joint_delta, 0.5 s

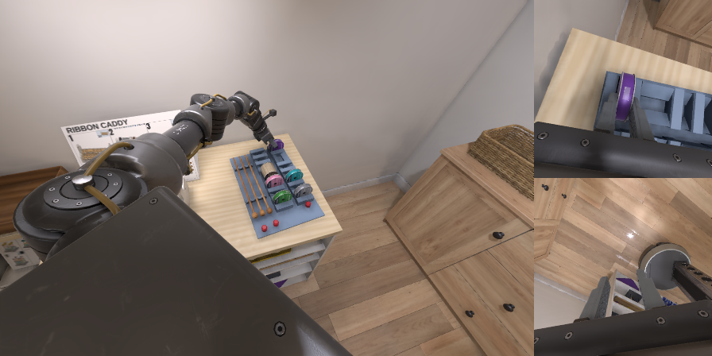R joints 130 56 -129 116 -77 17 44, 446 -414 313, 0 0 -100, -98 -18 0, 40. L joints 72 39 -100 29 -39 28 -117, 706 507 71, 46 -26 -85, -50 -87 0, 18. Torso joints 834. Base. Head 40 50. Camera 109 49 706, 49 41 -77, 64 -77 0

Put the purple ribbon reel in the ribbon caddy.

R500500500501500500500500 L534540523579460453514493 B500500500 E500500
